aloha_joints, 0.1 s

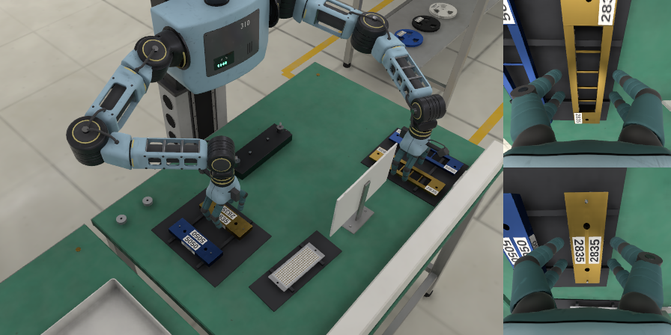R joints 58 70 -72 123 -105 86 136, 390 -265 44, 0 0 -100, -9 100 0, 63, tips 19 -40 131, 19 40 131, -19 40 131, -19 -40 131. L joints 80 29 -89 52 -94 82 -60, 608 245 38, 0 0 -100, 10 -99 0, 70, tips 19 43 131, 19 -43 132, -19 -43 132, -19 43 131. Torso joints 681. Base. Camera 1042 -748 1108, -50 45 -74, 66 75 0
[1.400, 0.500, -1.556, 0.916, -1.647, 1.427, -1.048, 0.63, 0.019, 0.043, 0.131, 0.019, -0.043, 0.132, -0.019, -0.043, 0.132, -0.019, 0.043, 0.131, 1.019, 1.223, -1.249, 2.139, -1.834, 1.496, 2.377, 0.57, 0.019, -0.040, 0.131, 0.019, 0.040, 0.131, -0.019, 0.040, 0.131, -0.019, -0.040, 0.131, 0.681, 0.000, 0.000, 0.000]

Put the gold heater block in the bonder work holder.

[1.376, 0.489, -1.560, 0.893, -1.654, 1.398, -1.058, 0.63, 0.019, 0.043, 0.131, 0.019, -0.044, 0.132, -0.019, -0.044, 0.132, -0.019, 0.043, 0.132, 0.993, 1.212, -1.265, 2.122, -1.865, 1.466, 2.375, 0.58, 0.019, -0.040, 0.131, 0.019, 0.041, 0.131, -0.019, 0.041, 0.131, -0.019, -0.040, 0.131, 0.681, 0.000, 0.000, 0.000]
